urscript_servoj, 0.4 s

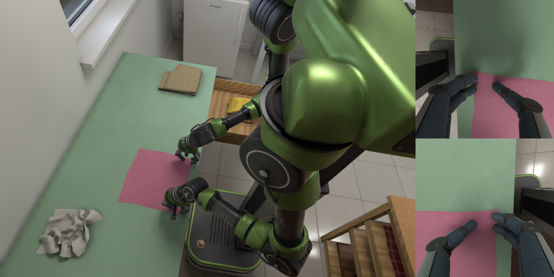R joints -36 -29 106 -29 -48 -130, 292 -116 164, -2 0 -100, -100 0 2, 26, tips 0 -22 145, 12 21 146, -12 21 146. L joints -32 -29 106 -28 -46 -134, 295 126 163, -2 0 -100, 100 -1 -2, 25, tips 0 22 146, 12 -20 146, -12 -21 147. Torso joints 744. Base. Camera 214 471 1190, 0 -58 -82, -99 -14 9
servoj([-0.6215, -0.4995, 1.8485, -0.5115, -0.8345, -2.2711]) # right
rq_move(202) # right
set_thumb([0.000, -0.022, 0.145]) # right
set_index([0.012, 0.021, 0.146]) # right
set_middle([-0.012, 0.021, 0.146]) # right
servoj([-0.5651, -0.5091, 1.8523, -0.4827, -0.8000, -2.3385]) # left
rq_move(204) # left
set_thumb([0.000, 0.022, 0.146]) # left
set_index([0.012, -0.020, 0.146]) # left
set_middle([-0.012, -0.021, 0.147]) # left
set_torso([0.744])
set_base([0.000, 0.000, 0.0000])

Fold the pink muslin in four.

servoj([-0.6192, -0.4903, 1.8172, -0.5203, -0.8142, -2.2585]) # right
set_thumb([0.000, -0.023, 0.145]) # right
set_index([0.012, 0.021, 0.147]) # right
servoj([-0.5634, -0.4990, 1.8209, -0.4916, -0.7806, -2.3265]) # left
rq_move(203) # left
set_index([0.012, -0.021, 0.146]) # left
set_middle([-0.012, -0.020, 0.146]) # left
